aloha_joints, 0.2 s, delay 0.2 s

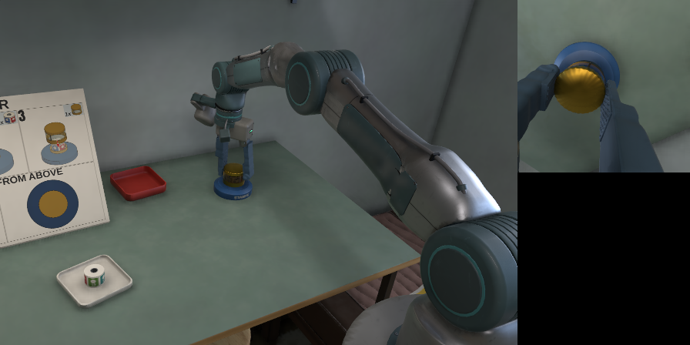R joints 7 72 43 0 66 48, 780 -97 891, -1 0 -100, 82 58 -1, 55. Torso joints 248. Base. Camera -185 537 1553, 69 -53 -50, -56 -82 11
[0.126, 1.255, 0.747, -0.006, 1.146, 0.834, 0.61, 0.248, 0.000, 0.000, 0.000]

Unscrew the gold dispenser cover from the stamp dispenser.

[0.116, 1.163, 0.941, 0.002, 1.037, -0.077, 0.50, 0.248, 0.000, 0.000, 0.000]
